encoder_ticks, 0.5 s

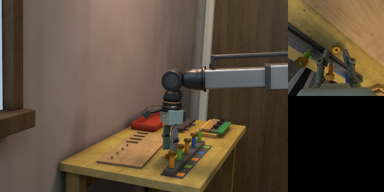R joints -8 84 167 167 0 -84 143, 831 112 815, 0 -1 -100, 71 -71 0, 41. Torso joints 637. Camera 415 1450 1220, 35 -92 -17, -93 -37 4
1954,3002,167,167,2045,1093,3677,41,637

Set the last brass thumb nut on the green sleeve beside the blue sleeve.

1956,2986,168,168,2050,1110,3680,41,637
